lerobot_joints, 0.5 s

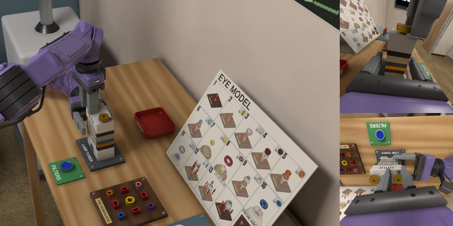R joints 127 4 56 72 -17 -93 69, 534 7 159, 0 0 -100, -19 98 0, 29. L joints 48 36 124 84 124 61 -101, 554 10 79, 3 -100 -7, -100 -3 0, 74. Torso joints 638. Camera 228 -1090 998, 36 71 -60, 91 -41 6
{"right_j1.pos": 127.3, "right_j2.pos": 3.8, "right_j3.pos": 56.1, "right_j4.pos": 72.3, "right_j5.pos": -16.6, "right_j6.pos": -93.0, "right_j7.pos": 68.9, "right_grip.pos": 31, "left_j1.pos": 48.0, "left_j2.pos": 36.2, "left_j3.pos": 124.2, "left_j4.pos": 83.6, "left_j5.pos": 124.0, "left_j6.pos": 61.0, "left_j7.pos": -101.0, "left_grip.pos": 79, "t1.pos": 637.6}

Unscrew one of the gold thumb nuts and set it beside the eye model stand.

{"right_j1.pos": 122.9, "right_j2.pos": 0.3, "right_j3.pos": 56.6, "right_j4.pos": 61.4, "right_j5.pos": -15.4, "right_j6.pos": -98.1, "right_j7.pos": 66.8, "right_grip.pos": 31, "left_j1.pos": 48.0, "left_j2.pos": 36.4, "left_j3.pos": 124.2, "left_j4.pos": 84.2, "left_j5.pos": 123.9, "left_j6.pos": 60.5, "left_j7.pos": -100.6, "left_grip.pos": 79, "t1.pos": 637.6}
